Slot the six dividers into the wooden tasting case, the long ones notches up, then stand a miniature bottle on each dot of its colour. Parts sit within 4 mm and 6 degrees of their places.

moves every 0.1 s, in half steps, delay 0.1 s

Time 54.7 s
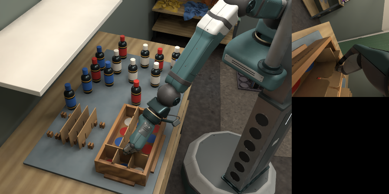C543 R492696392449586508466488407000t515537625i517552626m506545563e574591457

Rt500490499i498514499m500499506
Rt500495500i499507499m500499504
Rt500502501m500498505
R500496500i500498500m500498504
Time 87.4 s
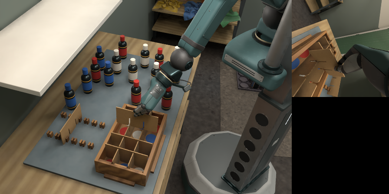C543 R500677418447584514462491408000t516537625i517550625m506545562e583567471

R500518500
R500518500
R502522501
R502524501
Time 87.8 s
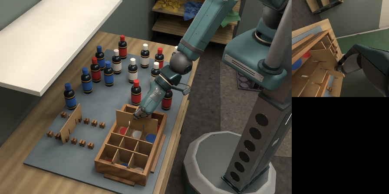C543 R499681418447584514462491408000t515537625i517550625m506545562e581569470

R500524500
R500522500
R500522500
R500520500
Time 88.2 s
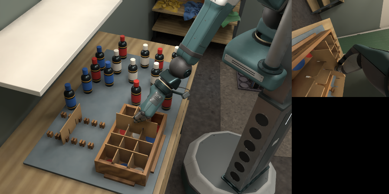C543 R499686418447584514462491408000t515537625i517550625m506545562e580572469

R501518498
R501516498
R501514498
R502510501
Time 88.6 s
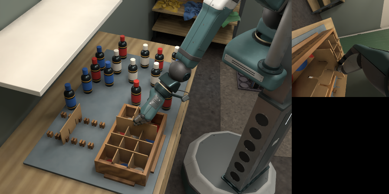C543 R499689418447584514462491408000t515537625i517550625m506545562e578574468

hold
hold
hold
R501508498t502516494i501492497
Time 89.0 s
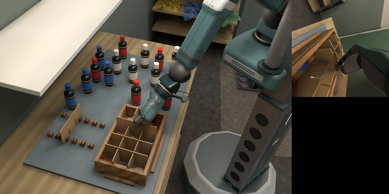C543 R499690418447584514462491408000t515537625i517550625m506545562e578575468

R501516498t503518494i502491497
R500522500t503518493
R502524501t503516494i502490496
R502524501
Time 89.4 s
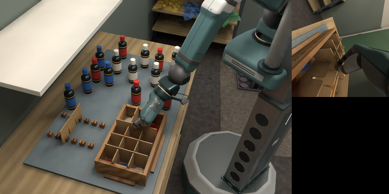C543 R499693418447584514462491408000t515539624i518551626m506545562e577576467

R500520500i501488495
R500518500
R500512500
Ri502491497
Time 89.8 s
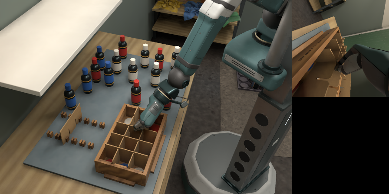C543 R499696418447584514462491408000t515538625i517550625m506545562e575579466

hold
R500504500
hold
hold
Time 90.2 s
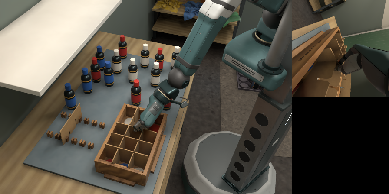C543 R499696418447584514462491408000t515539624i518551626m506545562e575579466

Rt502508497i500494498
R500502500t500499500i499500500
Rt500498500i500502500
R500500500t500496500i500504500
Rt501492500i500512500m500499503
Rt501492500i498515500m500498507
Rt500496500i498510499m500498507
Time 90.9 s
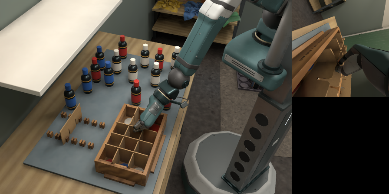C543 R499697418447584514462491408001t515534624i517554626m506545563e575579466

Rt500501500i499503499m500498505
R500496500i499498500m500499504
R500484500i500498500
R497470501498502499500
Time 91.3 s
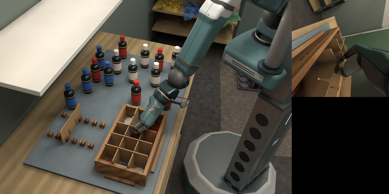C543 R499696418447584514462491408007t515531624i516563625m506542570e575579466

R486464503493510495500i500499500m500501502
R474468507487518490500
R462472509482524486500
R460478510478528485500m500501501
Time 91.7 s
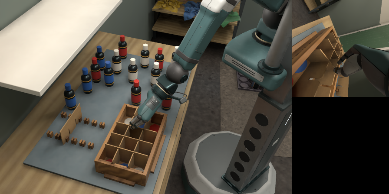C543 R497690418451586513456488411006t515532624i516562626m506543573e576576468

R459484512478528485500
R456488513477528487500
R454488512477528487500
R456490513477528487500
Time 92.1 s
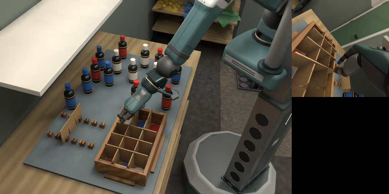C543 R489687420463592507437480425006t515532624i516562626m506544574e574577471

R456492513477526487500
R454496512476526489500
R454498514476528489500
R454500514476528489500
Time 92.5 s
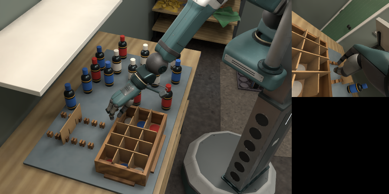C543 R480685422472596498422476442006t515532624i516562626m506544574e571580473

R456502515476526489500
R454504514476526489500
R454506514476528489500
R454506514476528489500
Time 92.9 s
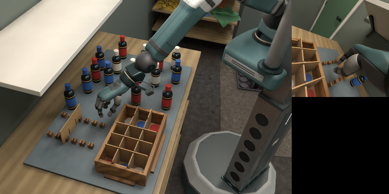C543 R470686425479597486410475464006t515532624i516562626m506544574e566585474

R453506516476528491500
R453506516476526491500
R453506516476526491500
R453506516474528490500
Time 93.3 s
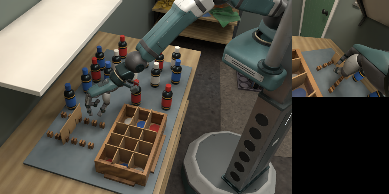C543 R461687427483595473403478486006t515532624i516562626m506544574e562591476

R454508514474528490500
R453508516476526491500
R453508516476526491500
R455508517473526492500
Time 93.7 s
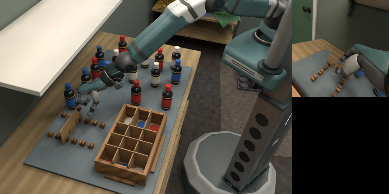C543 R451688429483590459402485509006t515532624i516562626m506544574e558600478

R456508515473526492500
R456508515475524492500
R463512513481520495500
R473514509484514496500
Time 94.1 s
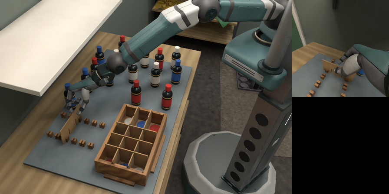C543 R441690432480582447404495529006t515532624i516562626m506544574e555610479

R487514506493508497500
R497514503
hold
R499502502
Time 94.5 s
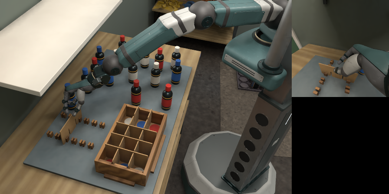C543 R438693433478579443407500536006t515532624i516562626m506544574e553616480

hold
hold
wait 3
R498512499
R496524499501500498500t500505500i501494500
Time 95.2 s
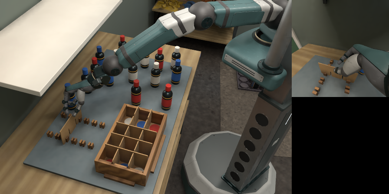C543 R438693433478579443407499536006t515532624i516562626m506544574e553617480

R496530499
R498526499t500505500i501494500
R502518501t500505500i500494500
Rt500504500i500494500
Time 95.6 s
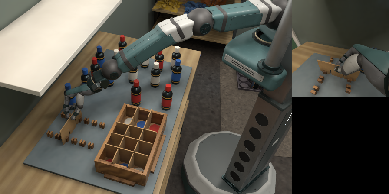C543 R437698433478579443407500536000t515536624i516557626m506544574e553623480

Rt500505500
Rt500502499
Rt500506498i501493498m500500499
Rt501508497i502490497m500500497
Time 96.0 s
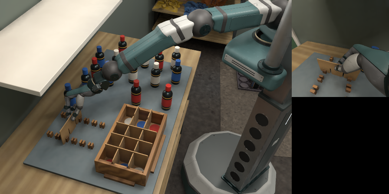C543 R437699433478579443407500536000t515539625i516553626m506544574e553624480

hold
Rt501509497m500500497
R500496500m500500497
R500484500m500500497
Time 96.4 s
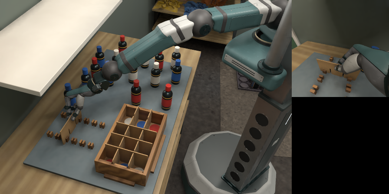C543 R437699433478579443407500536000t515539625i517552626m506544571e553624480

R502472501m500500497
R511460498504496501500
R525450497508490501500m500500497
R544442491516484502500
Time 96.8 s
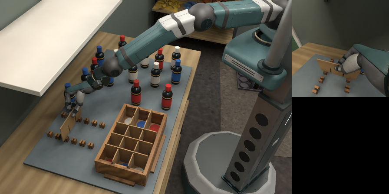C543 R438695433479580444406500535000t515539625i517552626m506544567e553618480

R560440489523478502500
R569438488525474501500m500500497
R571438489527472502500
R572438487526470504500
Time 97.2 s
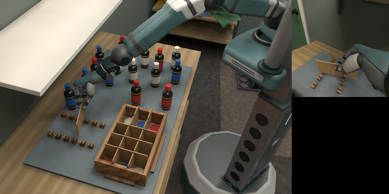C543 R451681431485588454402493518000t515539624i517552626m506544564e558597479

R570438484526470504500
R570438484525470503500
R570440486525470503500
R569444488525470503500
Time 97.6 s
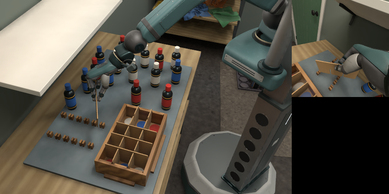C543 R465669429490594468401488496000t515539624i517552626m506544563e567580479

R568448490525470503500
R569460494525470503500
R569472499525470503500
R568488507525470503500
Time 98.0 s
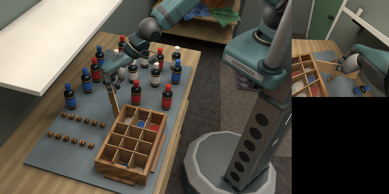C543 R478660428492598482404488475000t515539624i517552626m506544563e578567480

R568502513525472503500
R567520522524472505500
R563532526522474504500
R552536527520478503500
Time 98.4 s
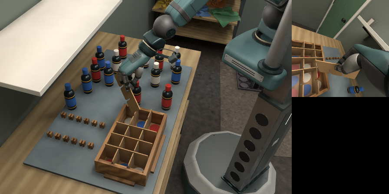C543 R494661433490600499413491452000t515539624i517552626m506544563e585560482

R540534524516482502500
R524526516
R510516508504496500500
R501508503t502509497m500501500
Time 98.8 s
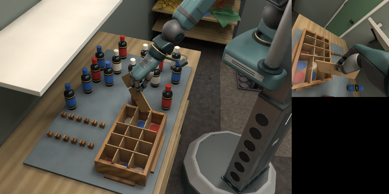C543 R501667437489599507419495442000t515539624i517552626m506544563e587558483

hold
hold
hold
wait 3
R500512500498500506500
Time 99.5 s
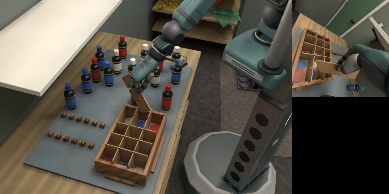C543 R501668437489599508419495442000t516539624i517552626m506545563e587559483

R499522502496500509500
R499522504498498510500
R495514507502494511500
R492510510509486514500
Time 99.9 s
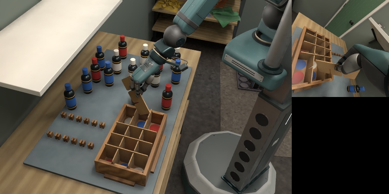C543 R500671437484598506420491441000t516539624i517552626m506545563e586560482

R489504513515482517500
R485502516517480517500
R483504515516480519500
R482506512515482521500
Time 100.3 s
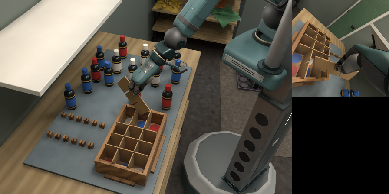C543 R497673440472595512428488431000t516539624i517552626m506545563e585560482

R482508512515482521500
R480510512517482524500
R480514512517484524500
R479516511514486525500
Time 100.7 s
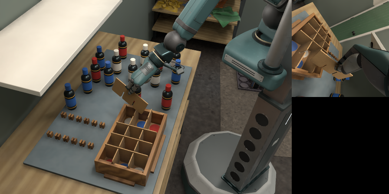C543 R493674443456588518440486421000t516539624i517552626m506545563e582562482

R477518508514486525500
R477520508513486527500
R478522507513488527500
R483518504511492521500
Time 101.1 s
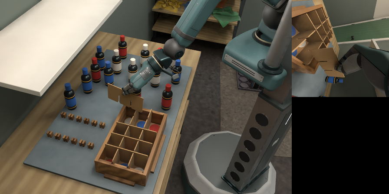C543 R488677445439576521452485414000t516539624i517552626m506545563e578567481

R489510502507494516500t503510497i501493498
R495492502
R503474499501498503500
R523470485500496500500
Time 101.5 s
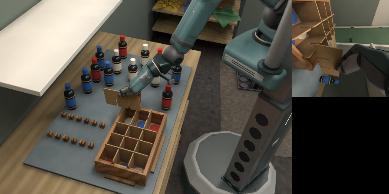C543 R485679446430567522457485411000t516539624i517552626m506545563e575570480

R545480468498492499500
R557492458498490499500
R561502453498488499500
R558504456498488499500
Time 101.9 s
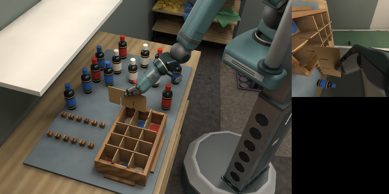C543 R491674441429567519461485409000t516539624i517552626m506545563e580566479

R551506462501490498500
R536504473501492498500
R521502485
hold
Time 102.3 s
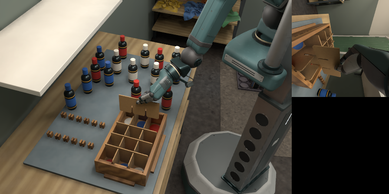C543 R502675432428568513468485406000t517539624i517552626m506545563e583564476

R503500497
hold
R501500498500500500500
hold
hold
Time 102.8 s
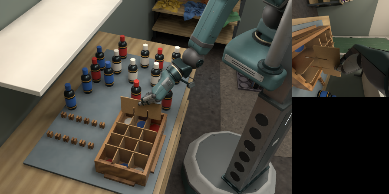C543 R503676431428568512469485406000t517539624i517552626m506545563e584564475

hold
R503500503499500502500
R505502504500498504500
R504504501500498506500
R502504501500498504500
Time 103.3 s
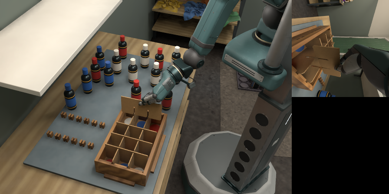C543 R504676431427567512470484406000t517539624i517552626m506545563e584564475

R502504501
R502508501
R502512501
R500516500
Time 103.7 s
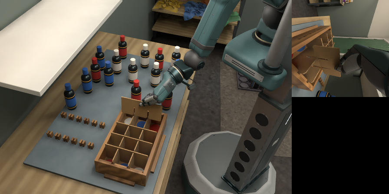C543 R504677431426566512471484406000t517539624i517552626m506545563e583565474

R500516500
R500518500
R500520500
R502522501
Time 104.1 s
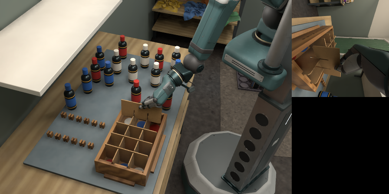C543 R504681431426566512471484406000t516539624i517552626m506545563e581568473

R500522500
R500524500
R502524501
R502522501
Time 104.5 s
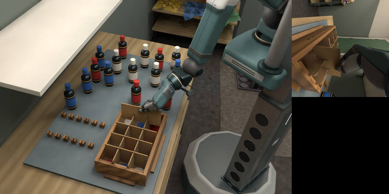C543 R504685431425566512471484406000t516539624i517552626m506545563e579571472

R501520498
R501518498
R501516498
R500514500
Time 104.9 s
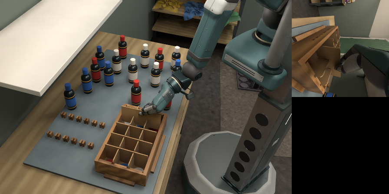C543 R504689431425566511471484406000t516539624i517552626m506545563e577574470

hold
R502504501
hold
hold
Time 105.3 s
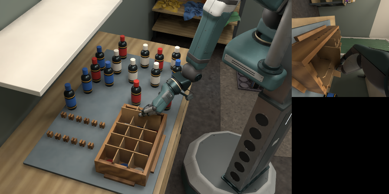C543 R504690431426566511471484406000t516539624i517552626m506545563e576575470

hold
hold
R500510500t502512496i500491497
R501516498t503515495i501487496
R501522498
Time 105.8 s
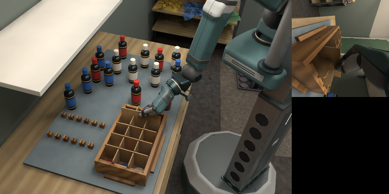C543 R504691431426566511471484406000t515539624i516552626m506545563e576575470

R503524499
R502524501t504514495i502486495
R500520500
R500516500
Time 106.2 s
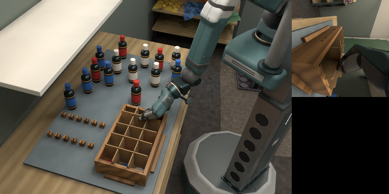C543 R504695431426566511471484406000t515540624i516553626m506545563e574579468

R500512500
hold
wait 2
Rt502507498i501493498
R500504500t500501500i500501500
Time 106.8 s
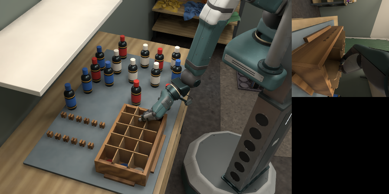C543 R504697431426566511471484406000t515540624i516552626m506545563e573580468

R500502500t500498500i500502500
Rt500496500i499504500
Rt501492500i499511500m500499503
Rt502491500i499513499m500499507
Rt502491499i499511498m500498507
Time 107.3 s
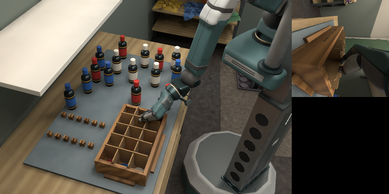C543 R504697431426566511471484406000t513536624i516555627m506545563e573580468

Rt503493499i500503499m500500504
R501500503t503494500i500498500m500500502
R501490503m500500502
R503480503t504497501m500499503
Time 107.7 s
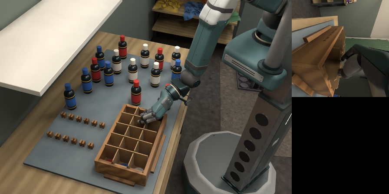C543 R504697431426566511471484406009t514529623i516564625m506543570e573580468

R502470501499500502500m500500502
R500466500t500505500m500500502
R500474500t498506500m500501502
R500484500
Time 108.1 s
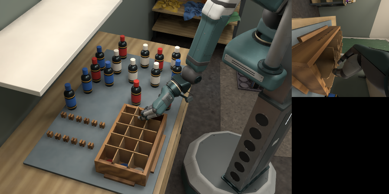C543 R504692431425566511471484406010t517527624i516562625m507543573e575576469

hold
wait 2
Rt500499501i500502501m500500501
Rt499490503i500513503m499500511
Rt499474502i500526502m498514534
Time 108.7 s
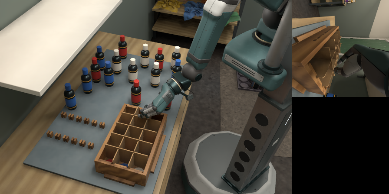C543 R504690431425566511471484406006t515532624i516562625m507544574e576575470

Rt500463500i503534500m497537547
Rt501466496i503530496m498558538
Rt501478496i505520496m500544518
Rm501527502
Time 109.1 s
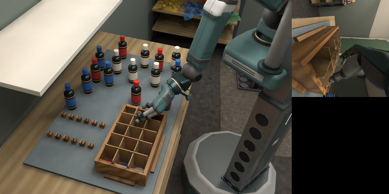C543 R504690431425566511471484406073t515498626i518597627m504575622e576575470

Rm500513499
Rm500508500
hold
hold
